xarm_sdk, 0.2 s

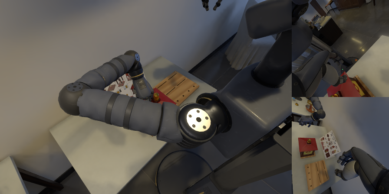R 482 -251 1459, 0 0 -100, 57 82 0, 20, tips 15 30 124, 21 64 126, 4 65 125, -12 65 121, -27 67 109. L 353 224 1166, 0 0 -100, 100 -3 0, 41, tips 15 -19 124, 24 -74 126, 6 -75 125, -10 -41 66, -22 -39 59. Base. Camera -34 435 1795, 52 -32 -79, -53 -85 0
right.set_servo_cartesian([481.6, -251.1, 1458.6, 180.0, -0.1, 145.2])
right.set_gripper_position(175)
right.move_thumb(15.4, 29.5, 124.4)
right.move_index(21.3, 64.0, 125.5)
right.move_middle(3.6, 64.5, 125.3)
right.move_ring(-12.3, 64.6, 121.3)
right.move_little(-27.0, 66.8, 108.9)
left.set_servo_cartesian([352.9, 223.6, 1166.4, -179.8, 0.2, 88.3])
left.set_gripper_position(359)
left.move_thumb(15.2, -18.9, 124.3)
left.move_index(23.8, -74.2, 125.8)
left.move_middle(6.4, -74.6, 125.2)
left.move_ring(-10.3, -40.5, 65.8)
left.move_little(-21.5, -38.9, 59.1)
base.move(0.0, 0.0, 0.0)

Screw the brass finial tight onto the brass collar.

right.set_servo_cartesian([481.2, -250.8, 1458.9, 180.0, 0.0, 145.2])
right.set_gripper_position(174)
right.move_thumb(15.4, 29.6, 124.4)
right.move_ring(-12.2, 64.7, 121.3)
left.set_servo_cartesian([343.7, 244.4, 1171.9, -179.9, 0.2, 96.0])
left.set_gripper_position(361)
left.move_thumb(15.7, -19.1, 124.3)
left.move_index(24.3, -73.7, 125.7)
left.move_middle(6.2, -75.4, 125.1)
left.move_ring(-10.3, -41.3, 65.7)
left.move_little(-21.2, -39.0, 59.2)
